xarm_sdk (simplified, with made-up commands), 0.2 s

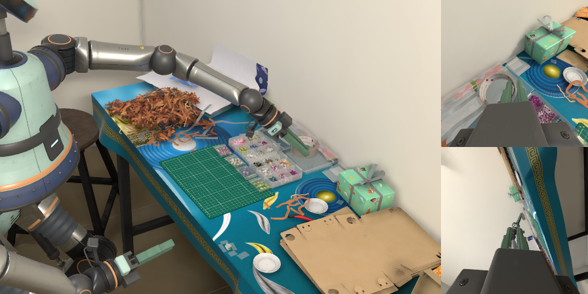R 512 -174 831, 59 81 1, -40 30 -87, 9. L 756 348 816, 74 11 -66, 14 -99 0, 10. Camera 868 -1152 1808, -20 81 -56, 96 26 4
right.set_servo_cartesian([511.7, -174.1, 831.4, -89.5, 29.9, -36.1])
right.set_gripper_position(101)
left.set_servo_cartesian([755.8, 347.6, 815.9, -179.7, -48.6, 7.9])
left.set_gripper_position(102)

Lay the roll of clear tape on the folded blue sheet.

right.set_servo_cartesian([511.6, -174.3, 831.5, -89.5, 29.9, -36.1])
right.set_gripper_position(103)
left.set_servo_cartesian([749.8, 353.6, 863.6, -179.8, -48.6, 8.1])
left.set_gripper_position(78)
